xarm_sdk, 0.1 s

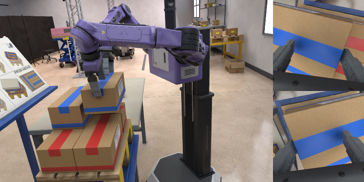R 468 139 338, 15 32 -94, 40 85 35, 94. L 544 298 340, -15 -32 -94, 40 85 -35, 94. Base. Camera 675 1087 565, -32 -89 -32, -93 36 -9
right.set_servo_cartesian([468.2, 139.4, 338.1, 159.3, 0.2, 154.6])
right.set_gripper_position(850)
left.set_servo_cartesian([543.5, 298.4, 339.8, -159.2, -0.2, 154.6])
left.set_gripper_position(850)
base.move(0.0, 0.0, 0.0)

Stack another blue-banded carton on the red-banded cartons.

right.set_servo_cartesian([469.9, 145.7, 299.7, 156.9, 0.1, 154.3])
left.set_servo_cartesian([538.9, 288.7, 299.4, -157.0, 0.1, 154.0])
